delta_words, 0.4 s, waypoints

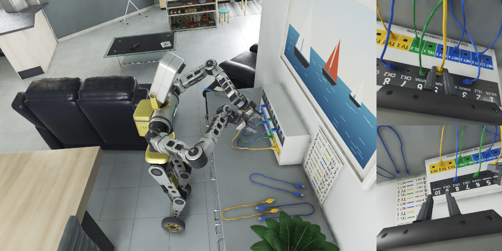R 264 913 947, 77 64 1, -2 1 100, 30. L 347 1004 1153, 73 69 0, 0 0 100, 15. Base. Camera 2114, -7 67 74, 99 10 0

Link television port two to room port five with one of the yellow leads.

R right 0 L right 25 up 3 away 5 tipnear 1 close 15 B500500500
